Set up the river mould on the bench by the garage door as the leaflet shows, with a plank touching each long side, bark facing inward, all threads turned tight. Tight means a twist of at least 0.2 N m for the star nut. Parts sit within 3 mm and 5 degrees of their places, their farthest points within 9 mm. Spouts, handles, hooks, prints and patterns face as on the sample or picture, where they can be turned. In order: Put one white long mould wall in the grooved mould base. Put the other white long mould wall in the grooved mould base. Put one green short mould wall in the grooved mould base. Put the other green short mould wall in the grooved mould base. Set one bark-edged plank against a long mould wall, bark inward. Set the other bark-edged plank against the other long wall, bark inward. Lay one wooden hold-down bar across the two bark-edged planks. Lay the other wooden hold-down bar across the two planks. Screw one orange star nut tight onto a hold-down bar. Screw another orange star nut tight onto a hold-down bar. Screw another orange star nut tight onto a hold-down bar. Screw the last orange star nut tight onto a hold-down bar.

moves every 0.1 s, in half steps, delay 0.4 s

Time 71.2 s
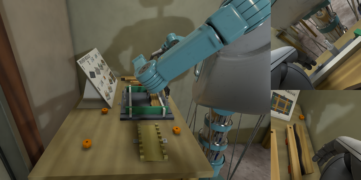C525 R539567522498600500426498568056t515511624i522582626m504583626e626529530 L533588442500600500400500495096t515509624i522397625m504397626e515537375

L500446500
L500470500
hold
hold
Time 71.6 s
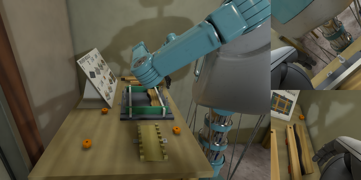C525 R539567522498600500426498568056t515511624i522582626m504583626e626529530 L533571442500600500400500495096t515509624i522397625m504397626e510532375

hold
hold
hold
B498501507
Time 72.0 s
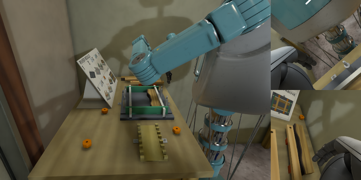C525 R539567522498600500426498568056t515511624i522582626m504583626e626529530 L533567442500600500400500495096t515509624i522397625m504397626e509530375

B495503520
B492505535
B489507548
B486508559
B484509566
B483510571
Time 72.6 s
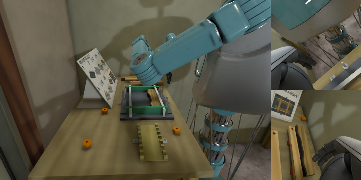C525 R535567518498600500424498565056t515511624i522582626m504583626e621529529 L533567438500600500400500491096t515509624i522397625m504397626e513530368

B482510573
B482510572
B484509568
B486508561
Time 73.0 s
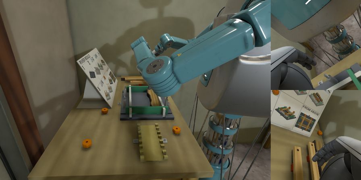C525 R520567497498600500413498550056t515511624i522582626m504583626e601529523 L533567417500600500404500473096t515509624i522397625m504397626e527530344

B488507551
B491505539
B494503525
B498501511
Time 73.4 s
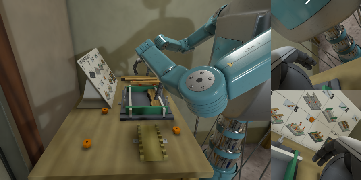C525 R508567469498600500405498530056t515511624i522582626m504583626e583529512 L538567394500600500412500453096t515509624i522397625m504397626e546530322

L498500503
hold
hold
hold
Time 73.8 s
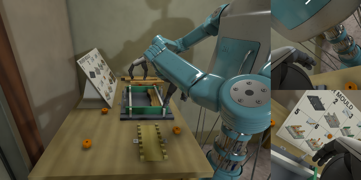C525 R505567455498600500402498520056t515511624i522582626m504583626e576529507 L542567383500600500417500444096t515509624i522397625m504397626e556530314

hold
hold
R499502512500504500500
R498506526500512500500
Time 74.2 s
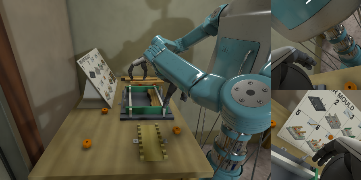C525 R505567456498600499402498520056t515511624i522582626m504583626e576529508 L541567384500600500417500444096t515509624i522397625m504397626e555530315

R499512549500522497500
R498516570498530496500
R496522589499538494500
R496524599499544494500
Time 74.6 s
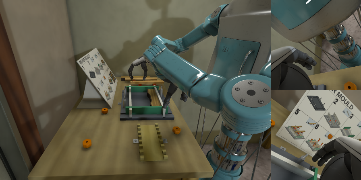C525 R504568458498600500403498524056t515511624i522582626m504583626e577529508 L541567384500600500417500444096t515509624i522397625m504397626e555530315

R495524604498546496500
R495524604498546496500
R495524604498546496500e512486514
R495524604498544496500e506486512
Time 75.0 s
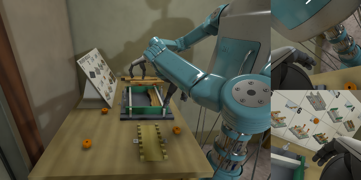C525 R504572475502600498412502548056t515511624i522582626m504583626e581527512 L541567384500600500417500444096t515509624i522397625m504397626e555530315

R494524605498544496500
R497524605497546498500
R497524605497546498500
R497524602497544498500
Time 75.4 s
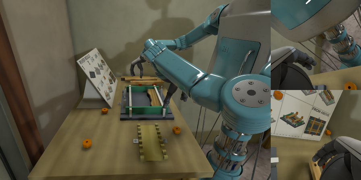C525 R503577497504600495433506574056t515511624i522582626m504583626e584524515 L541567384500600500417500444096t515509624i522397625m504397626e555530315

R495524604497544498500
R497524602497544498500
R497524595497542498500
R496522579497536500500
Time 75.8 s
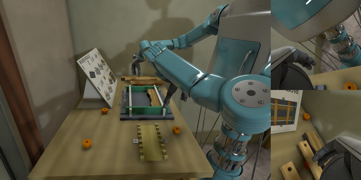C525 R503582519504599490461510591056t515511624i522582626m504583626e583524515 L541567384500600500417500444096t515509624i522397625m504397626e555530315

R497516558499524502500
R498512536500514500500
R498506516
R499502504503502500500
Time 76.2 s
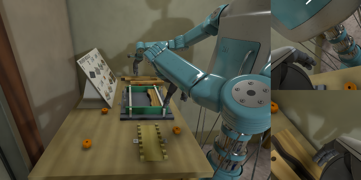C525 R502587538502599486490514598056t515511624i522582626m504583626e576525511 L541567384500600500417500444096t515509624i522397625m504397626e555530315

hold
hold
hold
R500508500
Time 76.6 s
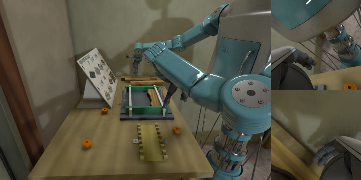C525 R502589543501599486496514599056t515511624i522582626m504583626e574525509 L541567384500600500417500444096t515509624i522397625m504397626e555530315

R500518500499500502500
R498532499
R500538497t500505500i500498500m501497500
R501534498t500507500i500496500m501495500
R500524500i500495500m500495500
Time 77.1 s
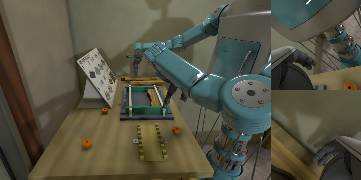C525 R502590543501599486496514599056t515511624i522582626m504583626e574526509 L541567384500600500417500444096t515509624i522397625m504397626e555530315

R500512500t500505500i500495500m500495500
Rt500499500i500494500m500494500
Ri500494500m500494500
Ri500493500m500494500
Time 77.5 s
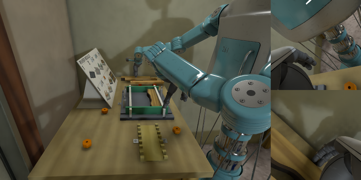C525 R502597543500599486496514599049t515516624i522580626m504579626e572528506 L541567384500600500417500444096t515509624i522397625m504397626e555530315

Rt500501500i500498500m500499500
Rt501509499i499496499m500499499
Rt501517498i499493498m500497499
Rt502521496i499489497m500495498
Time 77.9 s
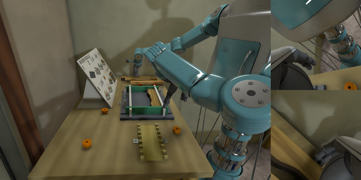C525 R502598543500599486496514599043t515515624i522573626m504573626e572528506 L541567384500600500417500444096t515509624i522397625m504397626e555530315

Rt501518496m500494498
Rt501519496i500486497m500492498
R500494500
R500484500
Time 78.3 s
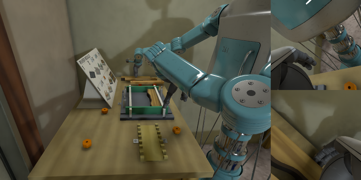C525 R502598543500599486496514599039t515518624i521572625m504572625e572528506 L541567384500600500417500444096t515509624i522397625m504397626e555530315

R499468502
R500458503
R500462500e506482515
R500474500e503484512
R500486500
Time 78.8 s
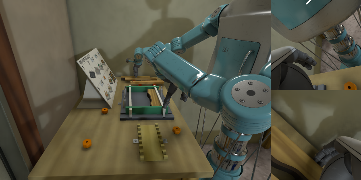C525 R502596543500599486496514599039t515518624i521571626m504572625e573528507 L541567384500600500417500444096t515509624i522397625m504397626e555530315

hold
hold
hold
R500490490500496500500
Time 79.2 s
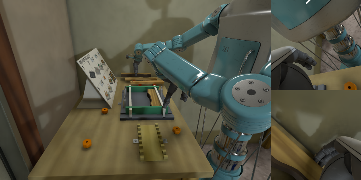C525 R502589543500599486496514599039t515518624i521571626m504572625e574525510 L541567384500600500417500444096t515509624i522397625m504397626e555530315

R501480478500490500500
R504468454500480500500
R506462428500468497500
R510464406500458497500
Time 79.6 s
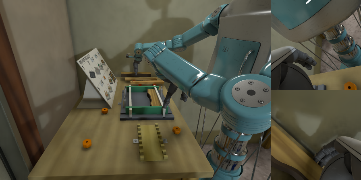C525 R502588542500599486495514599039t515518624i521571626m504572625e574525510 L541567384500600500417500444096t515509624i522397625m504397626e555530315

R508468394500454497500
R510472388500452497500
R509474387500450497500
R510474388501450498500
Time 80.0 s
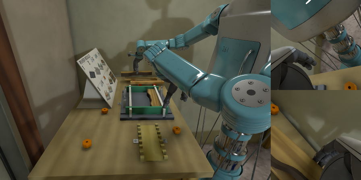C525 R503582529504599487475514596039t515518624i521571626m504572625e581523514 L541567384500600500417500444096t515509624i522397625m504397626e555530315

R509474387501450498500e497496500
R509476387500450497500
R509478387500450497500
R510486386501450498500
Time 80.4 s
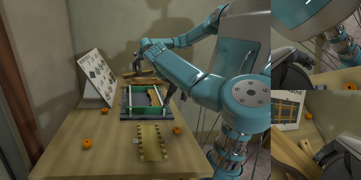C525 R505576506509599491443513581039t515518624i521571626m504572625e584523516 L541567384500600500417500444096t515509624i522397625m504397626e555530315

R510492386501450498500
R509502387500450500500
R510508388500450500500
R512514387501450498500
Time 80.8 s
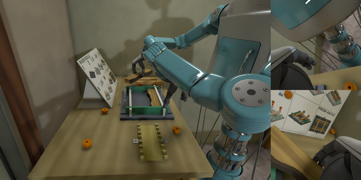C525 R507572482513599496418513556039t515518624i521571626m504572625e581525513 L541567384500600500417500444096t515509624i522397625m504397626e555530315

R509516390501452498500
R510518403500458500500e473522463
R508520422500466500500
R507524450500478500500
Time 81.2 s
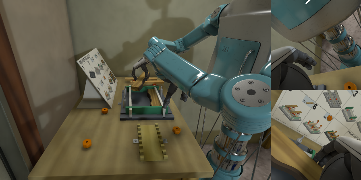C525 R510574459514599503404513523039t515518624i521571626m504572625e576531506 L541567384500600500417500444096t515509624i522397625m504397626e555530315

R502522474500488500500
R500514493
hold
R500500500
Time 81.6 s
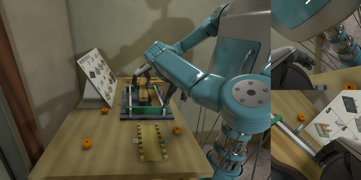C525 R511578442513599507401513499039t515518624i521571626m504572625e571535499 L541567384500600500417500444096t515509624i522397625m504397626e555530315

hold
hold
R500506500
R502514501
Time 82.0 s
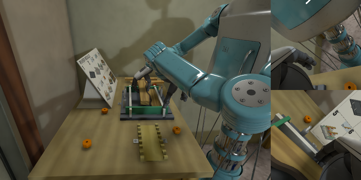C525 R511580441513599507401513497039t515518624i521571626m504572625e572536498 L541567384500600500417500444096t515509624i522397625m504397626e555530315

R501516498499500502500
R501514496
R502512494
R502510494497500500500
R500510497493500500500
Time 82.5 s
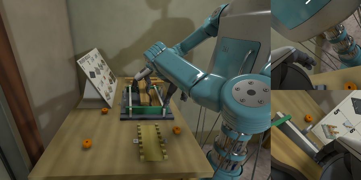C525 R511583441512599507401513497039t515518624i521571626m504572625e572537498 L541567384500600500417500444096t515509624i522397625m504397626e555530315

R499512502490500500500
R499516504493500500500
R502518504496500499500
R500522503
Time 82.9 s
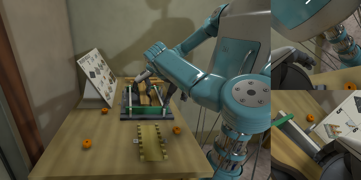C525 R511585440512599504401512497039t514518624i521571626m504572625e574538498 L541567384500600500417500444096t515509624i522397625m504397626e555530315

R499526502
R500526500
R500520500
R500510500
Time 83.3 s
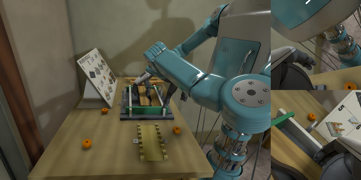C525 R511589441512599500401512496039t514518624i521571626m504572626e576538499 L541567384500600500417500444096t515509624i522397625m504397626e555530315

hold
R502502501
hold
hold
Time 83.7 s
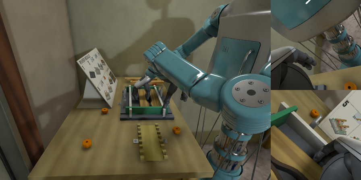C525 R511593441512599500401512496039t514518624i521571626m504572625e577540498 L541567384500600500417500444096t515509624i522397625m504397626e555530315

R500502500499500502500t501517497i499488497m500493498
R497502500499500504500t501515497i499489497m500494498
R496502499500500507500t501514498i499490498
R496500499500500510500t501514498i500491498
R496500499500498513500t501513498m500495499
R496502499499498514500i500492498
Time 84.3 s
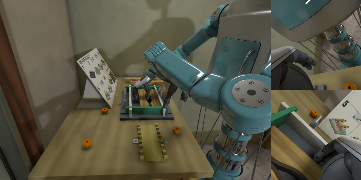C525 R511593441511599500401511496039t514517624i521571625m504572625e577540499 L541567384500600500417500444096t515509624i522397625m504397626e555530315

R496502499499500512500
R497504500500500507500t501512499
R497504500
hold
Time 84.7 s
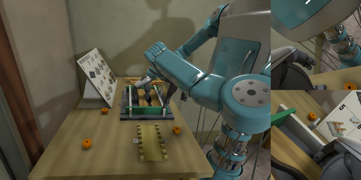C525 R510593441503600500400503495039t514517624i521571625m504572626e579540499 L541567384500600500417500444096t515509624i522397625m504397626e555530315

hold
hold
R502502501t501509499i500494499m500496499
R502500501t500503500i500498500m500499500
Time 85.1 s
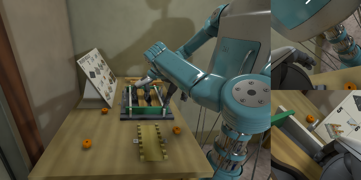C525 R509593441500600500400500495039t514518624i521571625m504572626e580540499 L541567384500600500417500444096t515509624i522397625m504397626e555530315

R502498501t500499500i500501500m500501500
R500494500
R501484498t500499500m500501500
R503474500t500499500i500501500m500501500
R504460501t500495500i500505500m500505500
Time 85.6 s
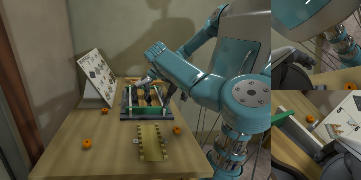C525 R509593441500600500400500495040t514517624i521572626m504573626e580540499 L541567384500600500417500444096t515509624i522397625m504397626e555530315

R504452501t500498500m500504500e488482513
R496462499t501494500i500509500m500508499
R486480499t501490500i500512500m500512499
R478494499t501485500i500515500m500516500
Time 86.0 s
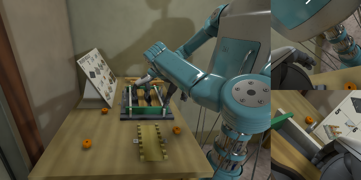C525 R510589441500600500400500495043t514515624i521574626m504574626e579539501 L541567384500600500417500444096t515509624i522397625m504397626e555530315

R476500499t500482500i500517500m500517500
R478506499t500483499i500517499m500517500
R484514498i500512498m501513499
R488530499
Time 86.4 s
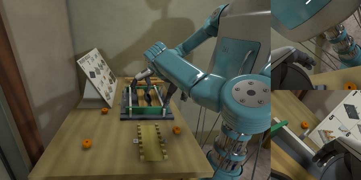C525 R508582441500600500400500495063t515507624i521585626m504585625e576537501 L541567384500600500417500444096t515509624i522397625m504397626e555530315

R490544500
R488544499t500499500m500501500
R481536499
R471522499
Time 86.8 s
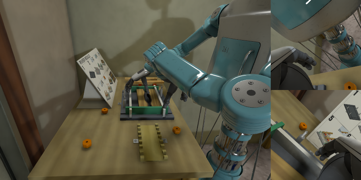C525 R504584440500600500400500495096t515489623i521605624m504605625e575538499 L541567384500600500417500444096t515509624i522397625m504397626e555530315

R464510498
R468504499t501504501
R476502499t501505502
R480500500t501505502
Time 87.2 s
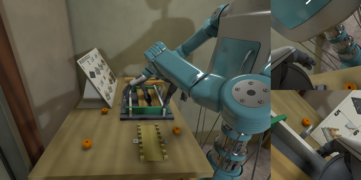C525 R501593440500600500400500495096t515485622i521606624m504607625e574540496 L541567384500600500417500444096t515509624i522397625m504397626e555530315

R484500501t500508503i500497501m500497500
R496500499t500509503
R506500499t500509503m500497500
R512498501t500507502
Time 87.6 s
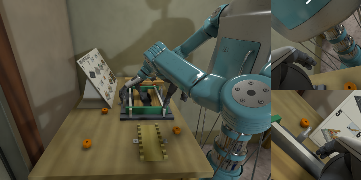C525 R495593440500600500400500495096t515485622i521606624m504607625e571540493 L541567384500600500417500444096t515509624i522397625m504397626e555530315

R512498501
hold
Rt500498499
Rt500496499
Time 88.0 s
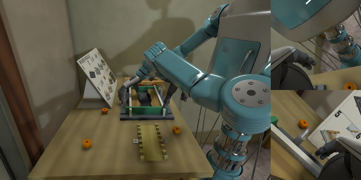C525 R495593440500600500400500495096t515492624i521603625m504604625e571540493 L541567384500600500417500444096t515509624i522397625m504397626e555530315

Rt500495498
Rt500497499
R500494500
R500482500
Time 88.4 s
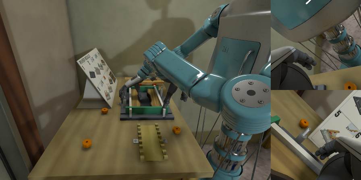C525 R496593440500600500400500495093t515495625i521603625m504603625e572540494 L541567384500600500417500444096t515509624i522397625m504397626e555530315

R502464507500504500500t500508500i500493500m500494500
R504442518500510500500t500514500i500487500m500488500e495478521
R507430538500520500500t500514500i500488500m500487500e497472530
R509426559500530500500t499513500i500488500m500487500
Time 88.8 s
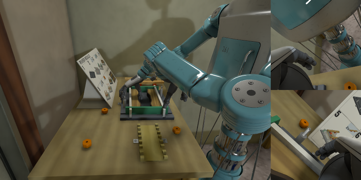C525 R496592440500600500400500495096t515491624i521603625m504603625e572540494 L541567384500600500417500444096t515509624i522397625m504397626e555530315

R514444575500538500500t499513500i500487500m500488500
R517474592500546500500t500513500i500488500m500488500
R519502601501552498500t501500500i500498500m500496500
R519514606501554498500t501503500i500498500m500499500
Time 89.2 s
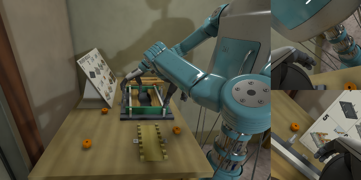C525 R497579446499600500400499506071t516505624i521590625m504591625e572535500 L541567384500600500417500444096t515509624i522397625m504397626e555530315

R518518603500554500500t500499500i500498500m500498500
R518518603500554500500t500504500i500495500m500495500e527486525
R518518603501554498500t499504500
R518518603501554498500t500502500i500499500m499500500
